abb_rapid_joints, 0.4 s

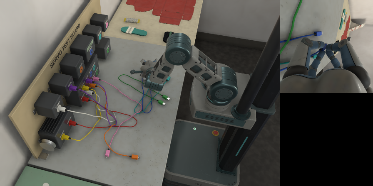R joints -90 85 44 123 56 -3 118, 427 -81 888, 24 -81 -53, -57 -56 60, 11, tips 0 -21 155, 10 0 151, 0 9 150, -19 0 154. Torso joints 590. Base. Camera 223 992 1932, 15 -63 -76, -97 -24 1
MoveAbsJ [-90.3,85.1,44.3,122.9,56.5,-2.8,118.4], vmax, fine, tool0;
g_MoveTo 10.8;
Set_thumb [0.0,-20.9,155.2];
Set_index [10.3,0.0,150.5];
Set_middle [0.0,8.9,150.2];
Set_ring [-19.4,0.0,154.4];
Set_torso [590.1];
Set_base [0.0,0.0,0.0];

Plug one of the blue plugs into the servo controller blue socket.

MoveAbsJ [-90.6,84.7,41.9,123.6,56.7,-1.2,117.4], vmax, fine, tool0;
g_MoveTo 0.0;
Set_thumb [0.0,-7.8,148.6];
Set_index [0.2,0.0,144.2];
Set_middle [0.0,-1.0,144.2];
Set_ring [0.1,0.0,144.0];
Set_base [0.2,0.0,0.0];
